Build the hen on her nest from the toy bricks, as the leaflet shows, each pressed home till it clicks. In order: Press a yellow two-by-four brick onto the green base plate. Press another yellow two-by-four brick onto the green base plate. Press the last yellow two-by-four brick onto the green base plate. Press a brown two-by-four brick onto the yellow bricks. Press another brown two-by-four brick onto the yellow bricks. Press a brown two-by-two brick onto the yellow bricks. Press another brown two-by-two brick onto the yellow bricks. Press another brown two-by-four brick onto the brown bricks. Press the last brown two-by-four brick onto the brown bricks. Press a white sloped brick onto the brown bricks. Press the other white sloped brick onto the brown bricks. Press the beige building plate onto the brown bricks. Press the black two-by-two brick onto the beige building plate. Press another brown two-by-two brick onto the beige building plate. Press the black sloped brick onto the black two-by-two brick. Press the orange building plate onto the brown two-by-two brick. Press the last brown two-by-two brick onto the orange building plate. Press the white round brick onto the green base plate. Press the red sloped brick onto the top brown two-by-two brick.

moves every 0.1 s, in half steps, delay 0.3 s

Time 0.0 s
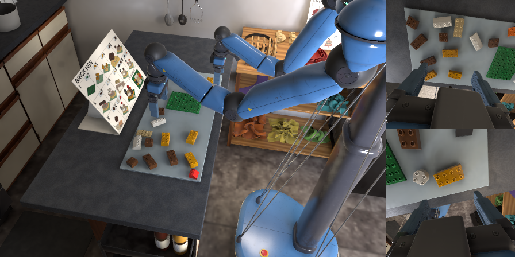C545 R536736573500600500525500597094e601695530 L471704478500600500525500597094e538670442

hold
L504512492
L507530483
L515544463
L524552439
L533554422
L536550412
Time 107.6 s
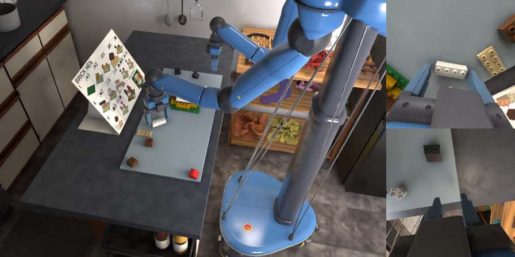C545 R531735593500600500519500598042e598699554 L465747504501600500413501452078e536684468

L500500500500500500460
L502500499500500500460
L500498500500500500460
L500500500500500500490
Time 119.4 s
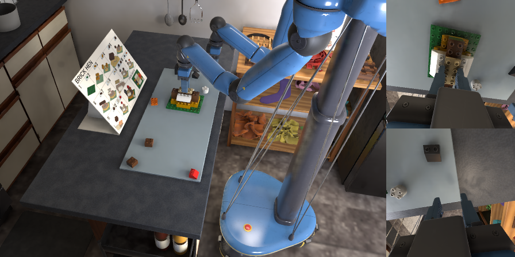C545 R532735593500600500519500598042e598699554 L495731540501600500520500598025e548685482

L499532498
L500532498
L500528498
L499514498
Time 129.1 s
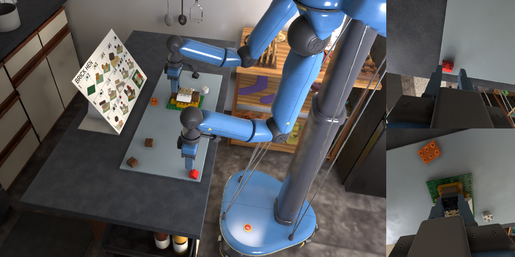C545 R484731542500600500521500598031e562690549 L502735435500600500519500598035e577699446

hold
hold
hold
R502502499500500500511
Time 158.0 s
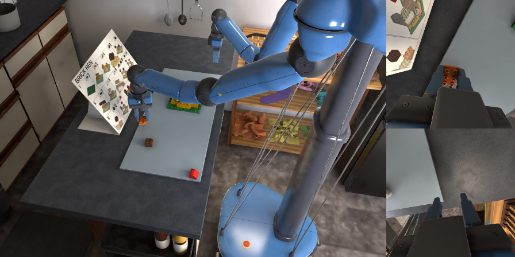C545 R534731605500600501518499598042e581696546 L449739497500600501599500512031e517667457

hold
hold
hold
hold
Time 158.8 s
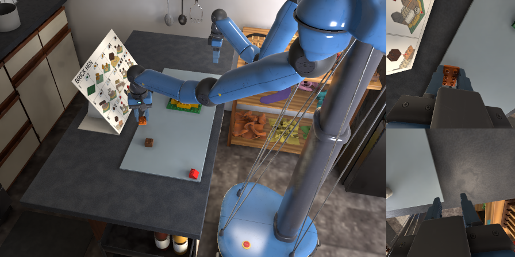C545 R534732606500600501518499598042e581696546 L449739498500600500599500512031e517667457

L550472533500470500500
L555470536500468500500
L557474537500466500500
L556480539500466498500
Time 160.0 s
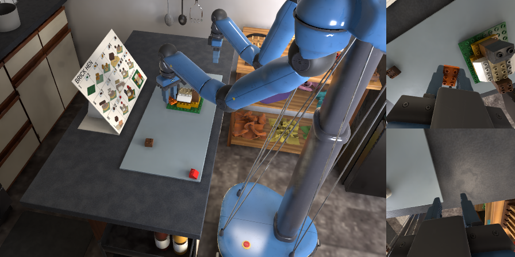C545 R534732607500600500518499598042e581696546 L481727520499600500570501571031e536679463

L555484537500466500500
L555488537500466500500
L555496537500466498500
L553504538500468498500
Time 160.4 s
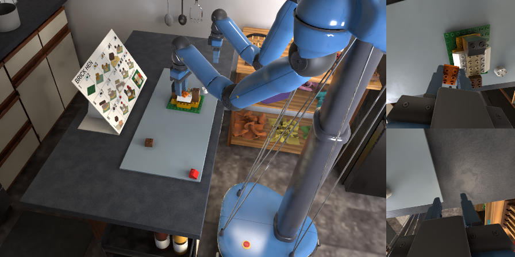C545 R534732607500600500518499598042e581696546 L493723528500600500548500587031e542679466

L547514531500472500500
L535520524502478500500
L519516512502488500500
hold
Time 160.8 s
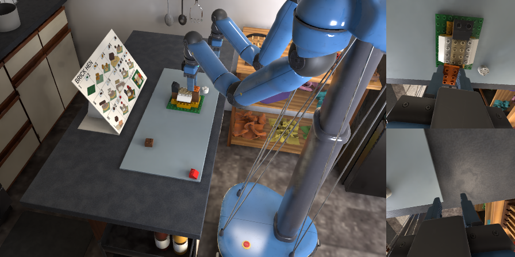C545 R534732607500600500518499598042e581696546 L505724536500600499526501597031e546679470

hold
L498498500500500500500
L500498500
hold
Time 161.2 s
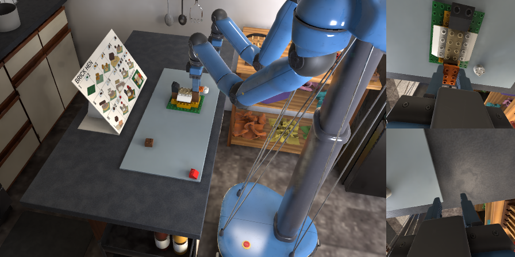C545 R534732607500600500518499598042e581696546 L507726538500600500521500598031e548680470

L500498498500500498500
L497496497499500496500
L497498497
L500502498
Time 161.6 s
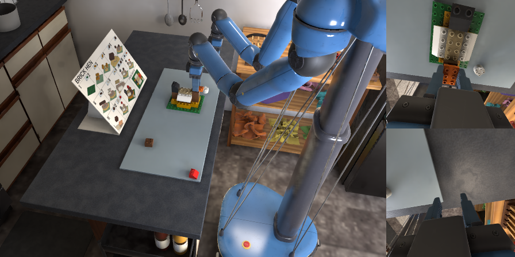C545 R534732607500600500518499598042e581696546 L507726538501600500521500598031e547680470

L500506498
L500510500
L502514500
L502518500
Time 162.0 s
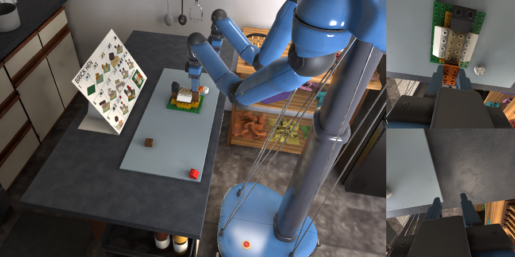C545 R534732607500600500518499598042e581696546 L507726537502600500521500598031e547679470

L502526500
L502532500
L502532500
hold
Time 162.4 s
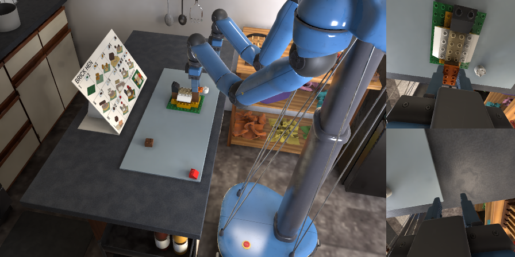C545 R534732606500600501518499598042e581696546 L507727537501600500521500598031e547679470

L502518500
L502506500
L502504500
hold
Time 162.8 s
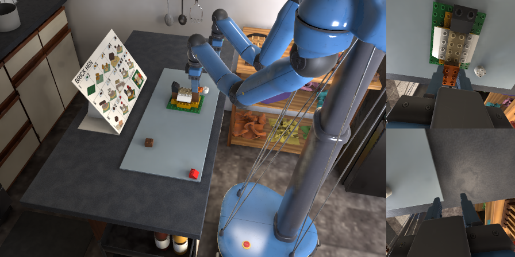C545 R534732606500600501518499598042e581696546 L507727537501600500521500598031e547679470

hold
L500508500
L500516502
L500526502
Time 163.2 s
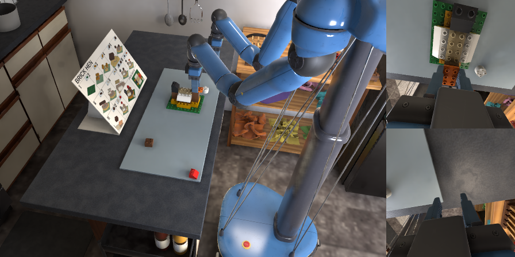C545 R534732607500600501518499598042e581696546 L507727537502600500521500598031e547680470

L500530502
L500530500
hold
L500532500
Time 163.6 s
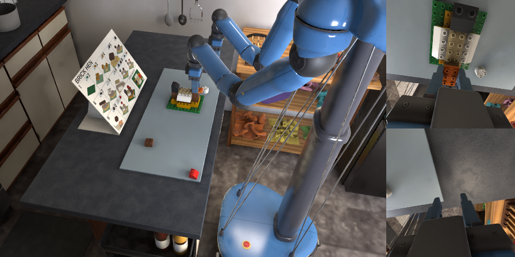C545 R534731606500600501518499598042e581696546 L507728537501600500521500598031e547679470

L500528500498500499500
L500514500
L500500500
L500496502
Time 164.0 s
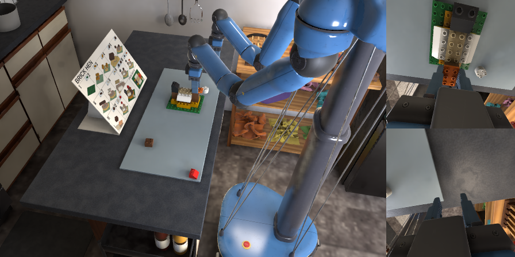C545 R534732606500600501518499598042e581696546 L507728537501600500521500598031e547679470

hold
hold
L501498498
hold
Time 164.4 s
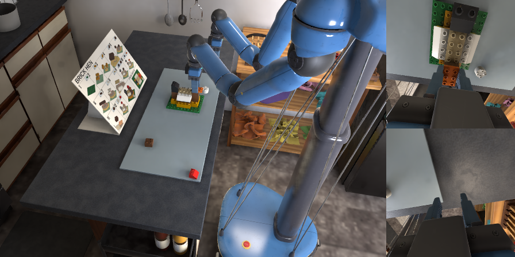C545 R534732607500600500518500598042e581696546 L507728538502600499520501598031e547679470

hold
hold
L500498500500500500510
hold
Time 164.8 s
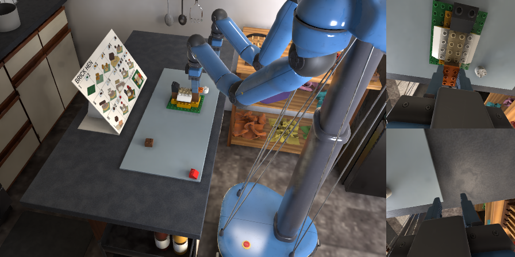C545 R534732607500600501518499598042e581696546 L507728537502600499521500598031e547679470

hold
hold
hold
hold
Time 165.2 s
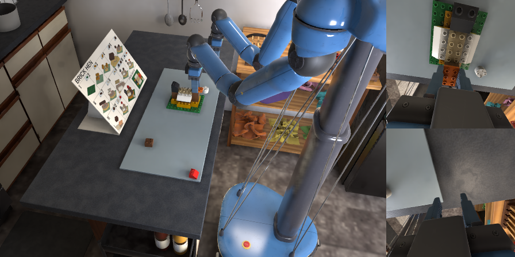C545 R534732607500600500518499598042e581696546 L507728537502600499521500598032e547679470

hold
L500488500
L497474495500500500505
L481468474500498500500
L464474447
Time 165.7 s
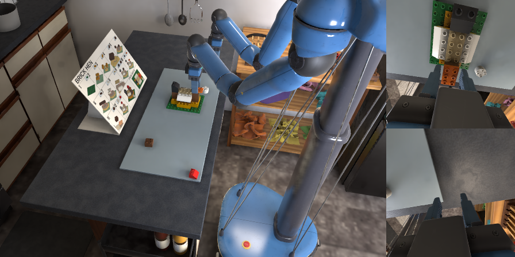C545 R534732607500600500518499598042e581696546 L507728537502600499521501598041e547679470

L448488427500496500500
L439504415500496500500
L438516411500496500500
L436522413500496502500
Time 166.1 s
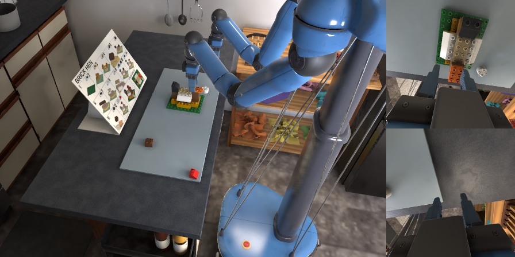C545 R534732607500600500518500598042e581696546 L501722530502600499520500598046e544681465

L437526415499496502500
L439526415499496502500
L439526415500496502500
L439526415500496500500
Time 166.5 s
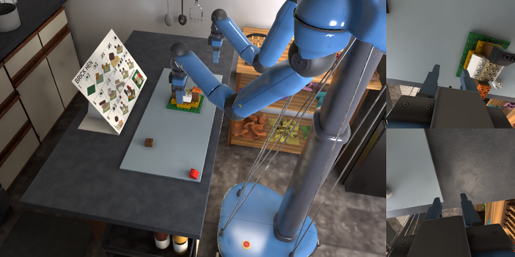C545 R534732606500600500518499598042e581696546 L487725511501600500516500599046e541685455

L439526415498496500500
L439526415499494502500
L442528420
L448530427500496502500
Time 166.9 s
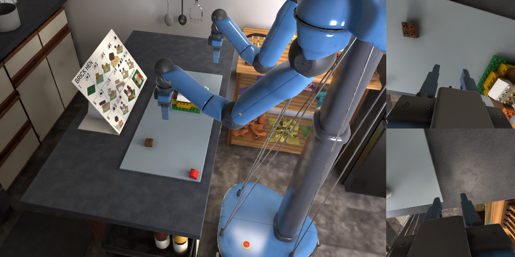C545 R534732607500600500518500598042e581696546 L473731492501600500513500599046e537686447

L461530444
L474528463
L488516485
L497504497
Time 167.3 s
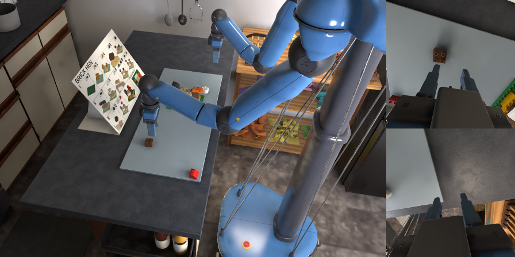C545 R534732607500600500518499598042e581696546 L461738475500600500510500600046e533686441

hold
hold
hold
hold
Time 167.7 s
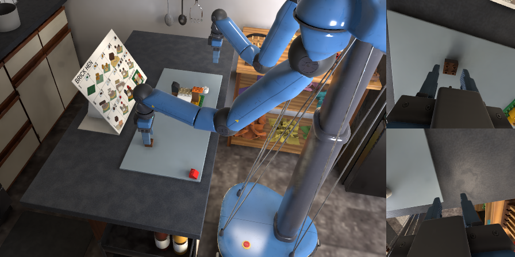C545 R534732607500600500518499598042e581696546 L458741472500600500510500600046e532685440

L499500496
hold
L500498498
hold
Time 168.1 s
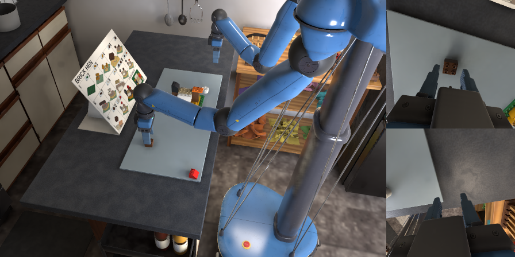C545 R534732607500600500518499598042e581696546 L458741471500600500510500600046e532685440

hold
L500518500500498500500
L500534502
L502532501
L500520500
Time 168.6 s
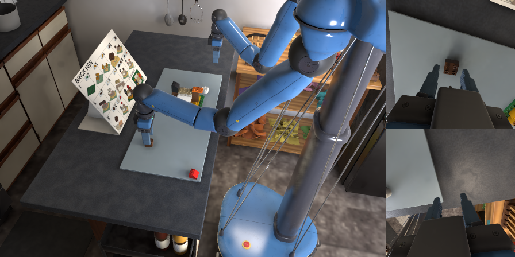C545 R534732607500600500518499598042e581696546 L458742471500600500509500600046e532685440

L500510500
hold
hold
L502498500500500500460
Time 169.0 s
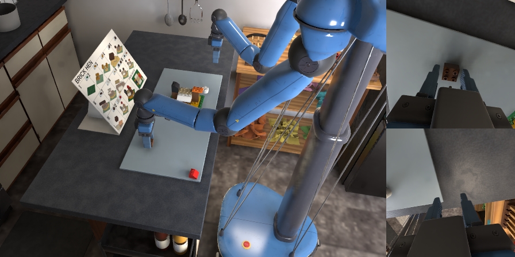C545 R534732607500600500518499598042e581696546 L458747472500600500509500600046e532685440

L502500500500500500460
L500500500500500500460
hold
L500498500500500500460
hold
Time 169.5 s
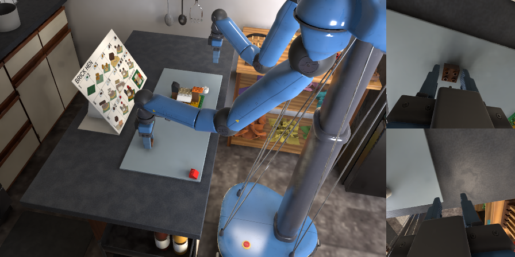C545 R534732607500600500518499598042e581696546 L458747472500600500509500600040e532685440

L500494500
L500472500
L503446503
L521442526
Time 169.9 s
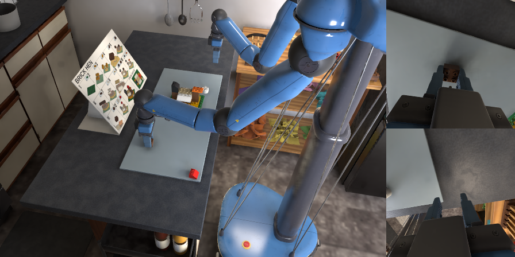C545 R534732607500600500518499598042e581696546 L458747472500600500509500600030e532685440

L540450552500502498500
L553460571500504498500
L560468582500506500500
L561472585
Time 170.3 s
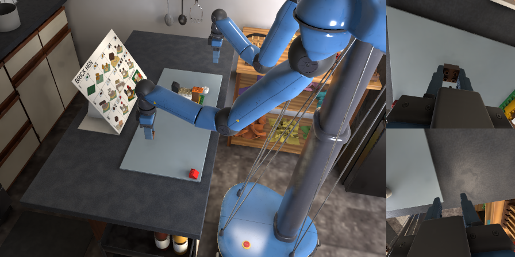C545 R534732606500600501518499598042e581696546 L463736477500600500510500600030e534686442

L561474585500504500500
L561474583500504498500
L561474583501504498500
L561474585502504500500
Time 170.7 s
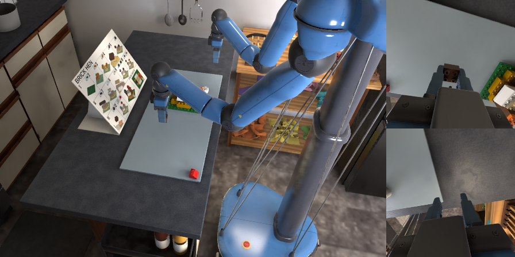C545 R534732607500600500518499598042e581696546 L476729496499600499513501599030e539687449

L563474585500504500500
L563474583500504500500
L561476584502506500500
L558484580
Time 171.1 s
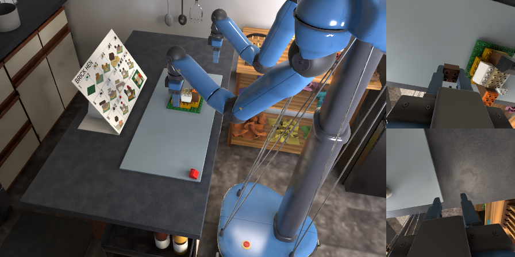C545 R534732607500600501518499598042e581696546 L492723516500600499516501599030e543685458

L554494575500504500500
L544510559
L531518540502502500500
L516514521
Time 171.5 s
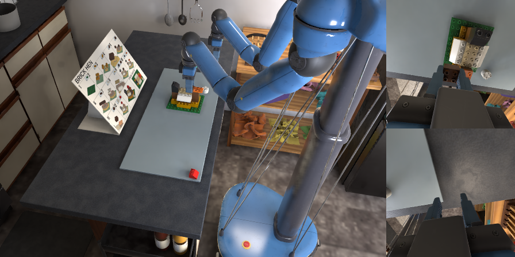C545 R534732607500600501518499598042e581696546 L503720532500600499519501598030e546681467

hold
hold
hold
hold
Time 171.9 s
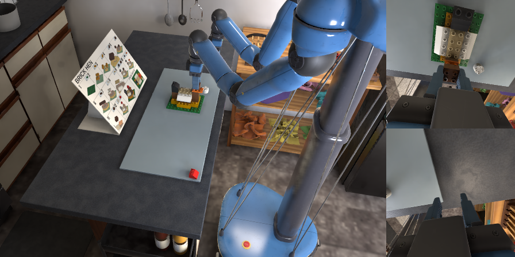C545 R534732607500600500518499598042e581696546 L507723537500600500520500598030e547680470

hold
L498500500
L498502500
L498506500
L500510500
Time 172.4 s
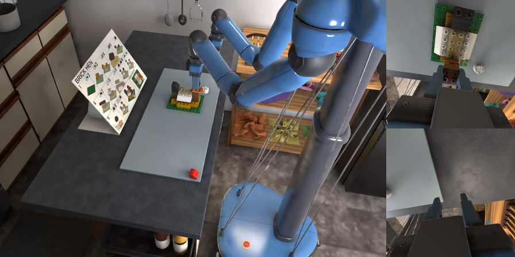C545 R534732607500600500518499598042e581696546 L507723537500600500520500598030e547680470

L500512498
L500516498
L500522498
L500526500
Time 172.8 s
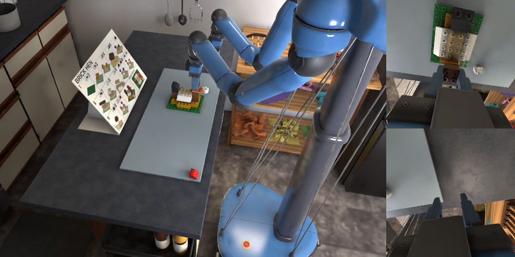C545 R534732607500600500518499598042e581696546 L507724537500600500520500598030e547680470

L500526498
L500524498
L500512498
L500502498
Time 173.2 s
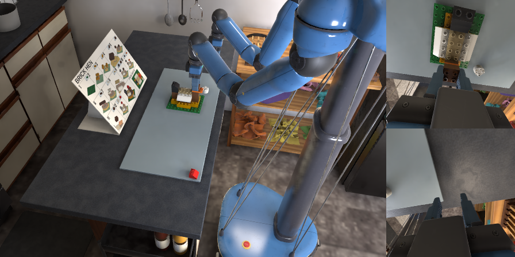C545 R534732606500600501518499598042e581696546 L507725537500600500520500598030e547679470

L500498498
hold
hold
L502498500500500500511
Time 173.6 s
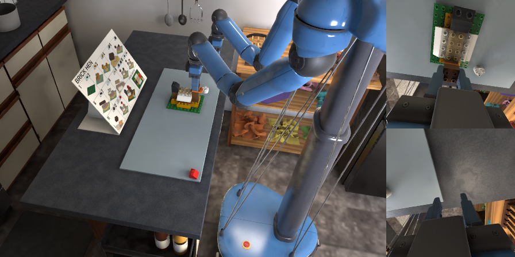C545 R534732607500600500518500598042e581696546 L507725537500600500520500598030e547680469

hold
hold
hold
L500496500
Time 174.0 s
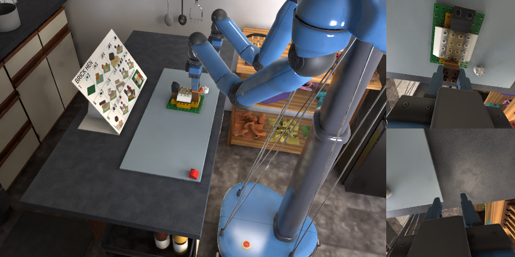C545 R534732607500600501518499598042e581696546 L507725537500600500520500598030e547680470

L500480500
L500462502500502500500
L507462513501512504500
L517472527502524508503
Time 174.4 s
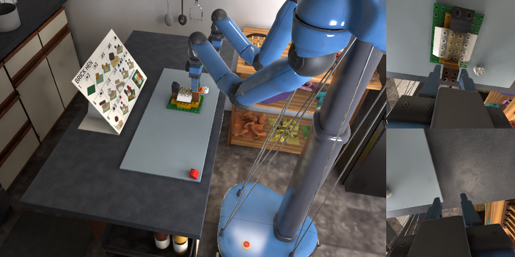C545 R534732607500600500518499598042e581696546 L507724537500600500520500598041e547679470

L522484536502530510500
L520490538503530512500
L520494536503530512500
L520500536505532511500
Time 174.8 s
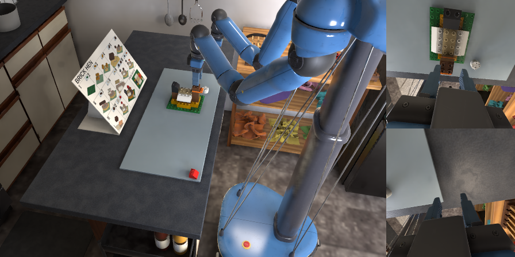C545 R534732607500600501518499598042e581696546 L509717541496600502532500595041e549678473

L522520538506532509500
L522538536506530509500
L515534525506520507500
L504514509502508501500
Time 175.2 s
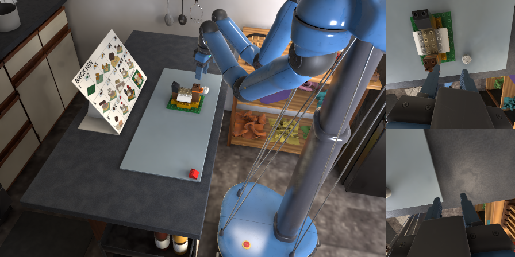C545 R534732607500600500518499598042e581696546 L514717550489599507554500584044e552678475

hold
L500498500
hold
hold
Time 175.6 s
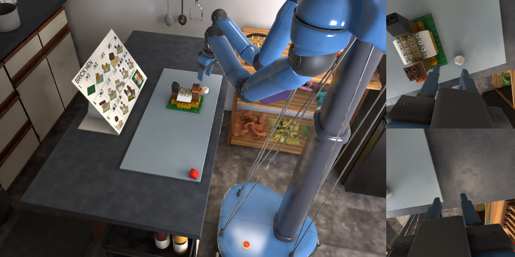C545 R534732607500600500518499598042e581696546 L516722554487599511564500577044e554678475

L500500498
L495500497 B498499500
L490500494 B496497500
L488498493 B494495500
L485498491 B492494500
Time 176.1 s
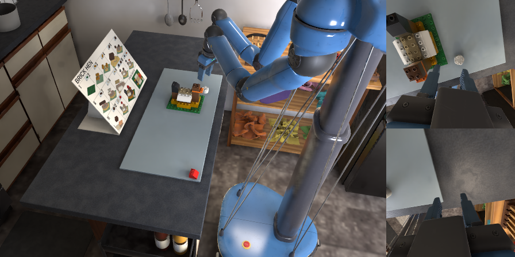C545 R534732607500600500518499598042e581696546 L516722554487599511564500577044e554678475

L481500490 B491493500
L479500489 B490492500
L474500486 B489492500
L471500485 B488491500
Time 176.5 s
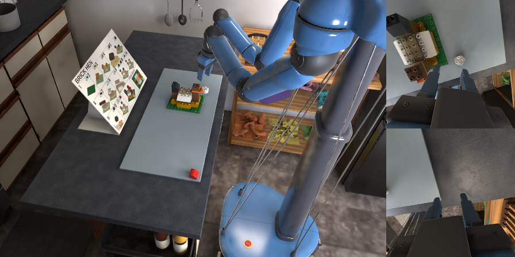C545 R537732608500600500518499598042e585696548 L516722554487599511564500577044e556678476

L474498486 B488491500
L476498488 B488491500
L476500488 B489492500
L479500489 B490492500
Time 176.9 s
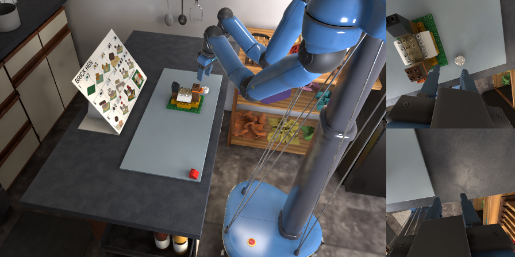C545 R543732611500600501518499598042e591696551 L516722554487599511564500577044e559678478

L479500491 B492493500
L483500492 B493494500
L488500493 B495496500
L492500494 B496498500
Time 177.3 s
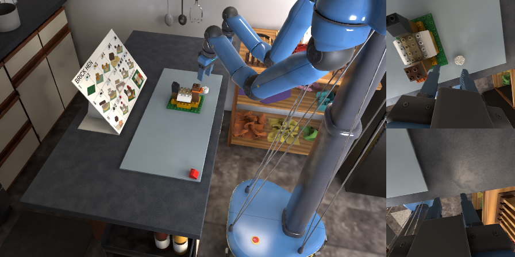C545 R549732614500600500518500598042e596696554 L516722554487599511564500577044e562678479

hold
hold
hold
L498500500
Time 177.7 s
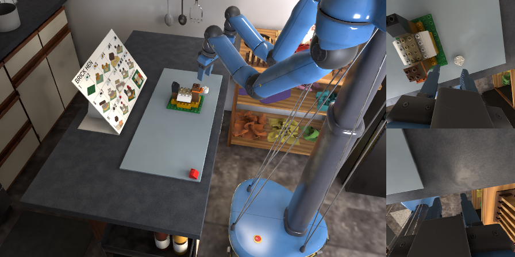C545 R550732615500600500518500598042e598696554 L516722554487599511564500577044e563678480

hold
hold
hold
hold
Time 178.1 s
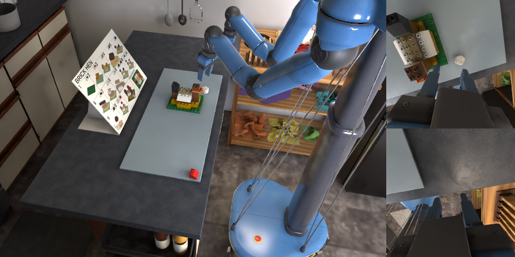C545 R550732615500600501518499598042e598696554 L516722554487599511564500577044e563678480

hold
hold
L504520509502506501500
L511542518503514503500
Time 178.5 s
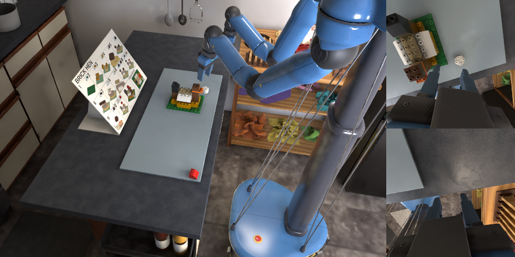C545 R550732615500600500518499598042e598696554 L516722554487599511564500577044e563678480

L516558521503518505500
L517562525506520507500
L513556519505516505500
L510544514505512503500
